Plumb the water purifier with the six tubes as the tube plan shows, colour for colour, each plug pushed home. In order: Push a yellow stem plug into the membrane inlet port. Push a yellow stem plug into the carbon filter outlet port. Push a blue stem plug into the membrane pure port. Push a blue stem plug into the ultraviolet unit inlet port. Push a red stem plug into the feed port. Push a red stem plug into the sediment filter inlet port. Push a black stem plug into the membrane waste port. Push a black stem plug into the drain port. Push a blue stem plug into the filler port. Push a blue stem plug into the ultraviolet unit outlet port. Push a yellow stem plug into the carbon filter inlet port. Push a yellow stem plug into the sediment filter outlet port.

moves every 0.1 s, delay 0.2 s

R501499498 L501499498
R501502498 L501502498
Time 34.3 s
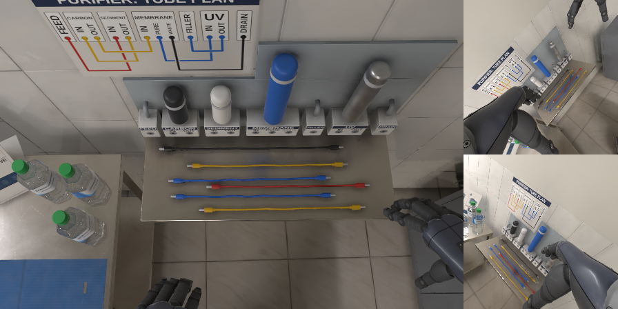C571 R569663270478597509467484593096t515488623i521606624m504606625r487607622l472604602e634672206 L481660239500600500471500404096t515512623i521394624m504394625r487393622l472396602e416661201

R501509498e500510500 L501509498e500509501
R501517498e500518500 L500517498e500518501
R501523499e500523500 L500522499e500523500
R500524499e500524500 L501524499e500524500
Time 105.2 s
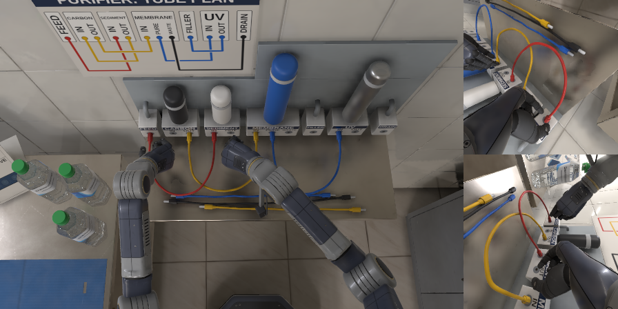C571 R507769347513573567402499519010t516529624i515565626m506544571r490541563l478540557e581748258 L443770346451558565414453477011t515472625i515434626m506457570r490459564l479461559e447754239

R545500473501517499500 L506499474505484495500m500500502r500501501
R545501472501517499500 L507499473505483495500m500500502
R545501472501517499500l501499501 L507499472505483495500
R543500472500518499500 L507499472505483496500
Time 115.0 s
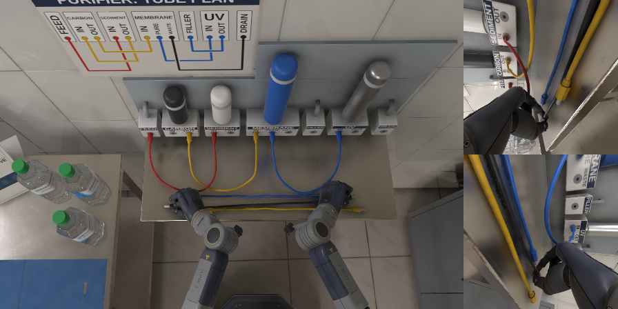C571 R583797320571570508492496600002t515534625i517558626m506544568r490540560l479540554e585766220 L458797313429570500504504400002t513466625i516443626m507455562r490457556l478458551e469766213

R506466474500496500500t502516495i502484494m500500497r499501498 L505466486500504500500t504482494i503517493
R509473481499489500500t502519494i503482493m500501498l500501499 L509473489500511501500t504479493i503520492
R511478490499484500500t503522492i504479491r499501499 L512478493499516501500t504480494i502519493
R512480496500483499500t502519494i503481493m500501499r500502499 L515480497499518500500t504484495i501515494
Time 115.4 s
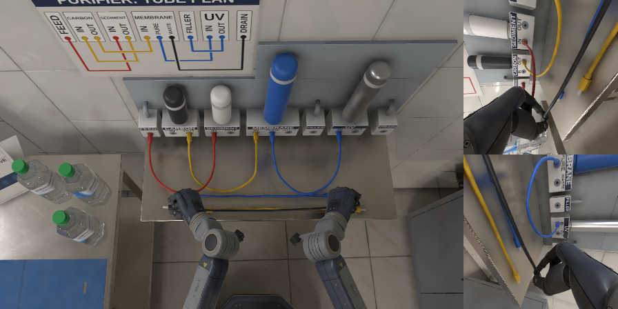C571 R584781311570570512487496599002t515534625i516557626m507544564r490541557l478541552e584766213 L460781309429570505498505400002t513466625i518443626m507455562r490457556l478458551e469766211

R513481501500483499500t503521492i504479491 L518481501500518500500
R514484505499483500500t503524491i505476490 L521484505500518501500
R515487509499483500500t503527489i505473487 L523487509499518501500t503484495
R515490512500483499500t504529487i506471485 L525490513499519500500
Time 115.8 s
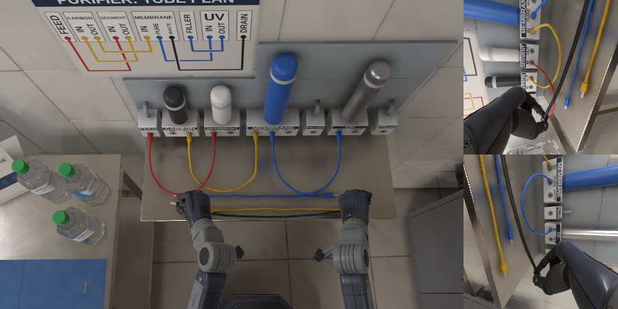C571 R589774311566570527465497594002t515534625i516557626m507545563r490543556l478542551e580766203 L466774309432570521475504403002t513466625i516443626m507455562r490457556l478458551e472767205

R514494514500482499500 L527494516499519499500
R513497516500482500500 L528497517500518500500t503482494i502517494
R513498517500483500500i506471486 L529498518500518500500t503479493i502520492
R513499517500483500500 L531499518499518500500t504477491i503523490
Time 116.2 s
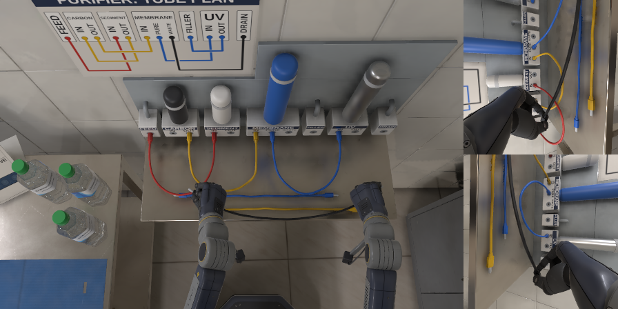C571 R595770318556570544440498580001t514535624i516557626m507545562r490543556l478542551e580767206 L479769317441570540446502416002t513465625i517442626m507455562r490457556l478458551e470767210

R512499517499482500500t503526489i505474487e521497522 L532499518499519500500t504474490i505525489
R512499517499482500500t503527489i505472487 L534500518500519499500t505472488i506528487e486494526
R513499517500482500500t504528488i506471485 L536500518500518499500t505470487i505531485
R512499517500482500500t504526489i505473487 L537500518499518500500t506470487
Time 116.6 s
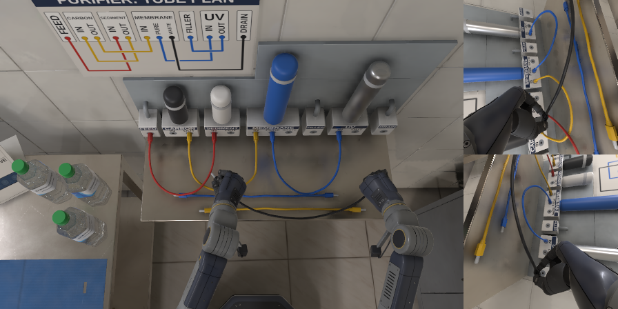C571 R600769325545570555423499564001t514535624i516557626m507545562r490543556l478542551e587766215 L491769324452570552427501432001t513465625i516442626m507455562r490457556l478458551e465765219

R512499518499483500500t503523491i504475489 L539499519499519500500i506530485
R512500518499483500500t502515495i503484494 L540500519500519499500
R511501518500483500500t502513496i503485495 L540501519500518499500
R510502518500483500500 L541502519500518499500
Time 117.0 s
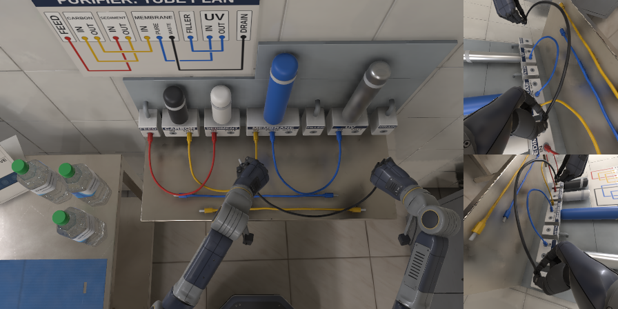C571 R605769334529571565409500541001t514535624i516557626m507545562r490543556l478542551e598763225 L508769334468571563411500454001t513465625i517443626m507455562r490457556l478458551e460761233

R509503519500483500500 L541503520499519499500
R508505519499482500500 L541505520499519500500
R506506518499484500500 L537506519500517500500
R504507516500488500500 L529507517500513499500
